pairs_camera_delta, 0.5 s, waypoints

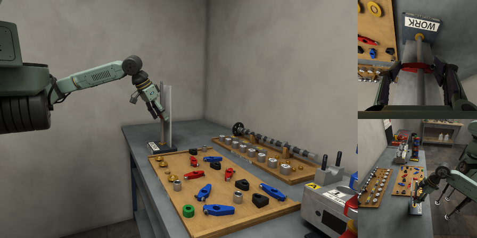R -81 -14 851, 41 80 43, -52 -17 83, 75. Base. Camera 327, 0 -98 -21

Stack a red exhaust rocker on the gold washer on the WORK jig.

position x=+0 y=+89 z=+19 rotation rx=+0.0 ry=+0.0 rz=+0.1 grip=-4 | base forward=+1 left=+0 turn_left=+0.0
